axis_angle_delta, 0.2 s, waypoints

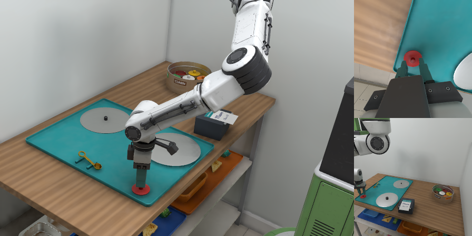R 420 379 50, 0 0 -100, 56 -83 0, 32. Base. Camera -203 1237 893, 45 -74 -50, -82 -56 10

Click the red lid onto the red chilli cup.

position: 0.0 0.0 -1.9; rotation: 0.94 0.05 0.32 0.1
base: 0.0 0.0 0.0
